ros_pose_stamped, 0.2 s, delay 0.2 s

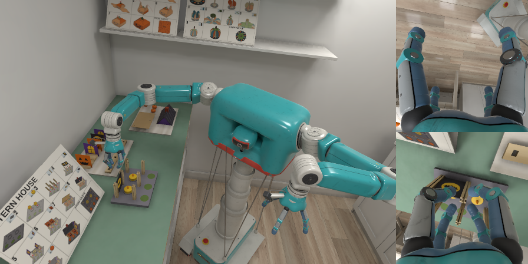R 559 -377 140, 14 14 -98, -99 -1 -14, 30, tips 0 -22 123, 22 0 123, 0 22 123, -22 0 124. L 385 327 265, 0 0 -100, 0 -100 0, 126, tips 0 73 123, 73 0 123, 0 -73 123, -73 0 123. Base. Camera 996 384 934, -66 -48 -58, -64 76 10
right_pose: {position: {x: 0.5591, y: -0.3770, z: 0.1396}, orientation: {x: -0.710, y: 0.697, z: -0.001, w: 0.100}}
right_gripper: {position: 0.0297}
right_thumb: {thumb_x: 0.0000, thumb_y: -0.0215, thumb_z: 0.1233}
right_index: {index_x: 0.0218, index_y: 0.0000, index_z: 0.1231}
right_middle: {middle_x: 0.0000, middle_y: 0.0216, middle_z: 0.1233}
right_ring: {ring_x: -0.0219, ring_y: 0.0000, ring_z: 0.1236}
left_pose: {position: {x: 0.3848, y: 0.3275, z: 0.2646}, orientation: {x: 1.000, y: 0.000, z: -0.001, w: 0.000}}
left_gripper: {position: 0.1261}
left_thumb: {thumb_x: 0.0000, thumb_y: 0.0727, thumb_z: 0.1231}
left_index: {index_x: 0.0728, index_y: 0.0000, index_z: 0.1231}
left_middle: {middle_x: 0.0000, middle_y: -0.0728, middle_z: 0.1231}
left_ring: {ring_x: -0.0728, ring_y: 0.0000, ring_z: 0.1231}
base: {forward: 0.0000, left: 0.0000, turn_left: 0.000}

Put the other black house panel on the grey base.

right_pose: {position: {x: 0.5380, y: -0.4441, z: 0.1399}, orientation: {x: -0.807, y: 0.585, z: -0.012, w: 0.080}}
right_gripper: {position: 0.0299}
right_thumb: {thumb_x: 0.0000, thumb_y: -0.0216, thumb_z: 0.1233}
right_index: {index_x: 0.0223, index_y: 0.0000, index_z: 0.1230}
right_middle: {middle_x: 0.0000, middle_y: 0.0223, middle_z: 0.1233}
right_ring: {ring_x: -0.0225, ring_y: 0.0000, ring_z: 0.1237}
left_pose: {position: {x: 0.3848, y: 0.3273, z: 0.2646}, orientation: {x: 1.000, y: 0.000, z: 0.000, w: 0.000}}
